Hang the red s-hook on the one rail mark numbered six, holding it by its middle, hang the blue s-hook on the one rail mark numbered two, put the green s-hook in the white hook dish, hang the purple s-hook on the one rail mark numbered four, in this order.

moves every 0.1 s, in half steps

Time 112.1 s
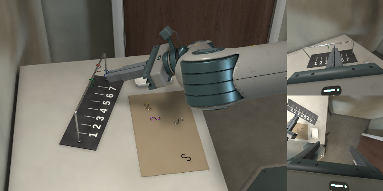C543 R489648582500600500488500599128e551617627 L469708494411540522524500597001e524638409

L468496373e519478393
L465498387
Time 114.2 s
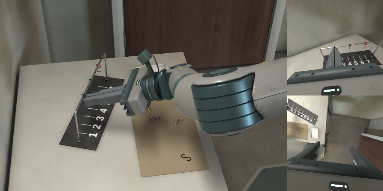C543 R489648582500600500488500599128e551617627 L456710476411541521523500597001e528635392

hold
L502500499500500500514
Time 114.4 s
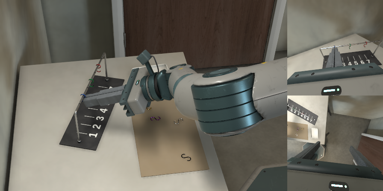C543 R489648582500600500488500599128e551617627 L455711476411541521523500597001e528635392

L502500499
hold
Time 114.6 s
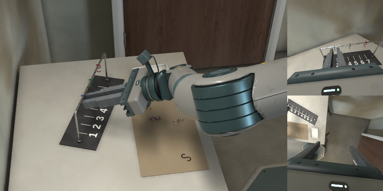C543 R489648582500600500488500599128e551617627 L456711476411541521523500597015e528635392

hold
hold
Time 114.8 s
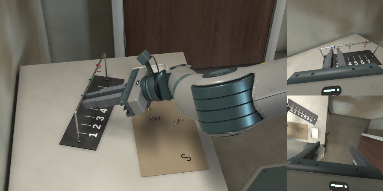C543 R489648582500600500488500599128e551617627 L456711476411541521523500597015e528636392

hold
L507496497
L512494494
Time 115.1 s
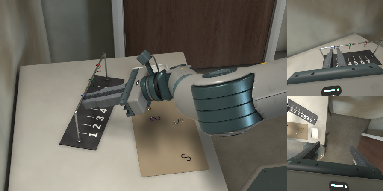C543 R489648582500600500488500599128e551617627 L456711476411541521523500597015e528636392

L520492492
L528490494
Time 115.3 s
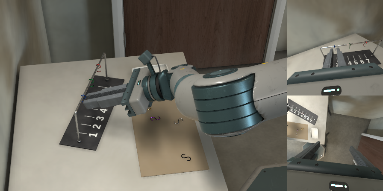C543 R489648582500600500488500599128e551617627 L457710475411541521523500597015e528635391

L537488507
L544488524
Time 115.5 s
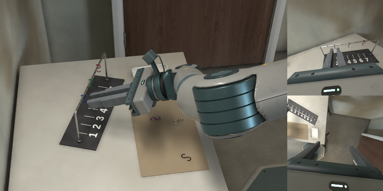C543 R489648582500600500488500599128e551617627 L460710475411541521523500597015e529635390

L543490553e486500550
L536494574e483504566
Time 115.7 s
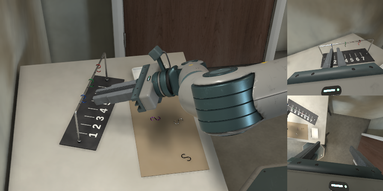C543 R489648582500600500488500599128e551617627 L463709479411541521523500597015e528635393

L521496570
L508498553
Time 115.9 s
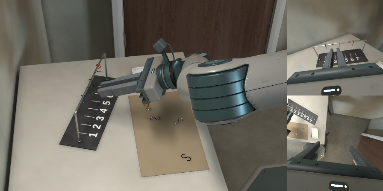C543 R489649582500600500488500599128e551617627 L465709486411541521523500597015e526635399

L501498529
hold
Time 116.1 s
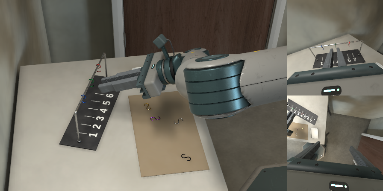C543 R489649582500600500488500599128e551617627 L465709489411541521523500597015e525636403

hold
hold
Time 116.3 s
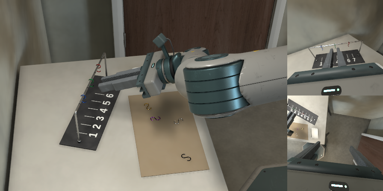C543 R489648582500600500488500599128e551617627 L465709489411541521523500597015e525636403

hold
L493504503
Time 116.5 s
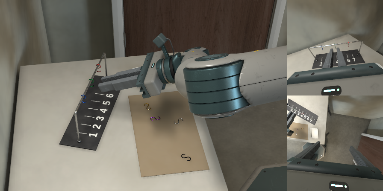C543 R489648582500600500488500599128e551617627 L465709489411541521523500597015e525636403

L485508505500502500500
L478510505
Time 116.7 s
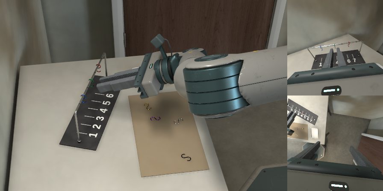C543 R489648582500600500488500599128e551617627 L463710490411541521524500597015e525637403

L478508505
L481506504
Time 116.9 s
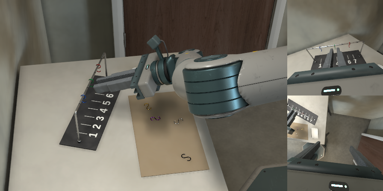C543 R489648582500600500488500599128e551617627 L461711491411541522524500597015e525637404

L487502505
L491500502
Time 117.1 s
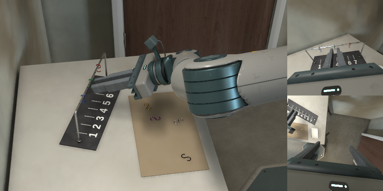C543 R489648582500600500488500599128e551617627 L460711491411541522524500597015e525638405

L496498501
L499498498
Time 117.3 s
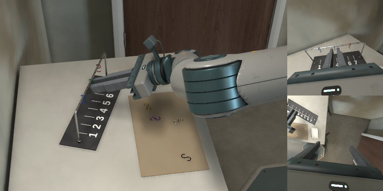C543 R489648582500600500488500599128e551617627 L460711491411541522524500597015e525638405

L500498498
hold
L502498499500500500485
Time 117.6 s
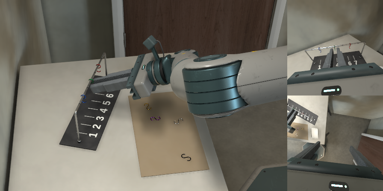C543 R489648582500600500488500599128e551617627 L459711491411541522524500597015e525638405

hold
hold
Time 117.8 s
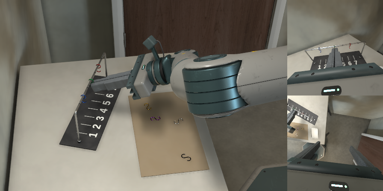C543 R489648582500600500488500599128e551617627 L459711491411541522524500597001e525638405

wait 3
L502496499
L502494499
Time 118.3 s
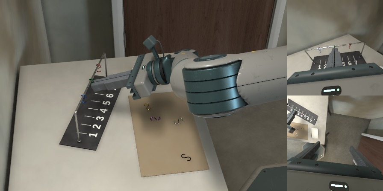C543 R489648582500600500488500599128e551617627 L459711491411541522524500597001e525638405

L503492497
L505492497
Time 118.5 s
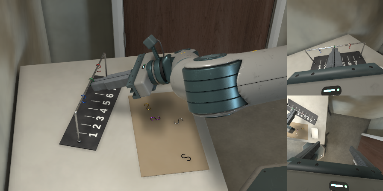C543 R489648582500600500488500599128e551617627 L460711491411541522524500597001e525638405

L507492497
L507492497
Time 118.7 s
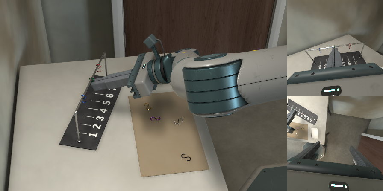C543 R489648582500600500488500599128e551617627 L460710491411541522524500597001e525637404

L509492496
L511494496
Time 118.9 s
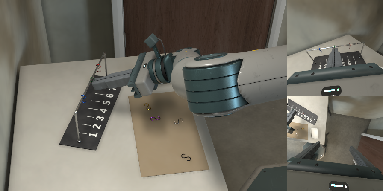C543 R489648582500600500488500599128e551617627 L461710491411541522524500597001e525637404

L513494495
L518494494
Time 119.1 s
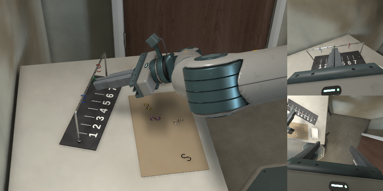C543 R489648582500600500488500599128e551617627 L461709491411541522524500597001e525637404

L534492496500500498500
L553490502499500496500
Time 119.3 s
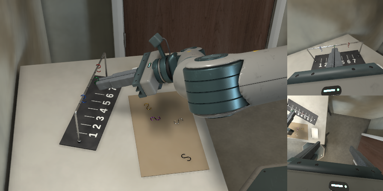C543 R489648582500600500488500599128e551617627 L463709490412541522524500597001e525636403

L577490520497500487500e495480519
L595490541493500476500e492466543
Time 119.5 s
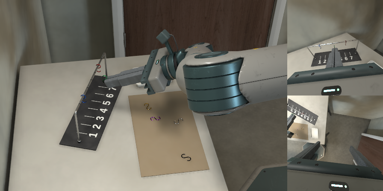C543 R489648582500600500488500599128e551617627 L469708491413544522524500597001e525635404

Re497498497 L605494561491500467500e491460566
L604498575489500460500
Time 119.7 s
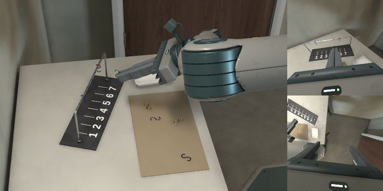C543 R489648582501600500488500599128e551617627 L479708498418554520524500597001e524632408

L601508587488500454500
L596514592487500452500
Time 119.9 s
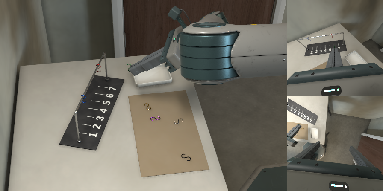C543 R489649582500600500488500599128e551617627 L487709506426565518524500597001e523629416

L589524593487500450500
L584534591488500452500
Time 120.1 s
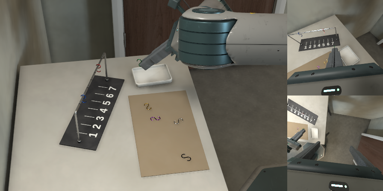C543 R489649582500600500488500599128e551617627 L495711514436576515524500597001e523627424

L571548582490500455500
L556558566490500457500
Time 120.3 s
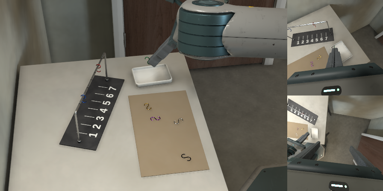C543 R489648582500600500488500599128e551617627 L500716521447584513524500597001e524628432

L537554544491500461500
L521542523493500468500
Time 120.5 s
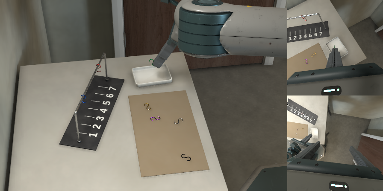C543 R489649582500600500488500599128e551617627 L503720524455589510524501597001e524630438

L510524509497500479500
hold
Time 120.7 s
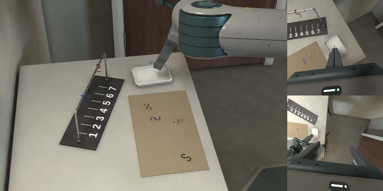C543 R489649582500600500488500599128e551617627 L504723525463592509523500597001e524632439

hold
hold
hold
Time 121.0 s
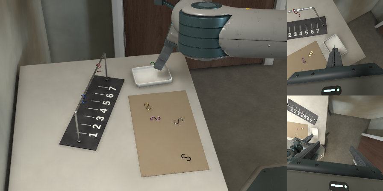C543 R489648582500600500488500599128e551617627 L504723525464593509524500597001e524633439

L499512498
L496526499
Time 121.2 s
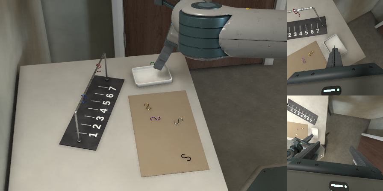C543 R489648582500600500488500599128e551617627 L504723525464593509524500597001e524633439

L496534499
L498532500
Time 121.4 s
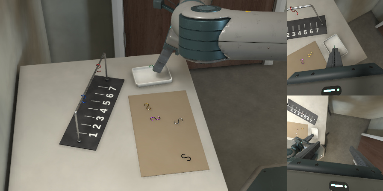C543 R489648582500600500488500599128e551617627 L503727525464593509524500597001e525635439

L500526498
L500516498
